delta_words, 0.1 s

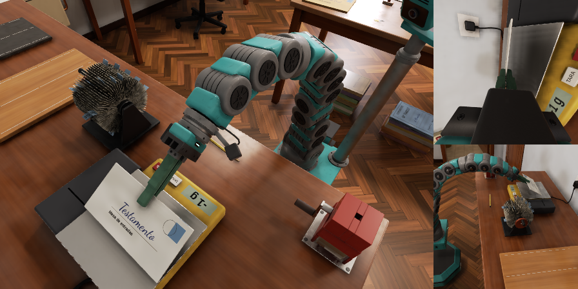R -112 411 208, -56 48 -68, 30 88 37, 2. Camera 1407, 2 78 63, 100 -2 0

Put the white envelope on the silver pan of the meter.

R left 11 down 14 near 13 tipnear 1 ccw 1 open 16
